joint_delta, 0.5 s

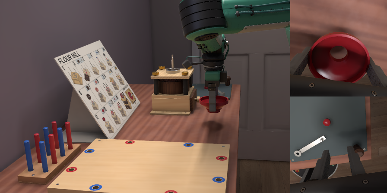R joints 110 77 -124 128 -95 76 -129, 423 -373 926, 0 0 -100, -1 -100 0, 33. L joints 91 37 -111 129 -103 73 -87, 402 124 878, -1 0 -100, -1 -100 0, 99. Torso joints 638. Base. Camera 317 1379 1253, 24 -93 -26, -97 -24 -6

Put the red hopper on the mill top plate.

L604461596456677568463495 B500500500
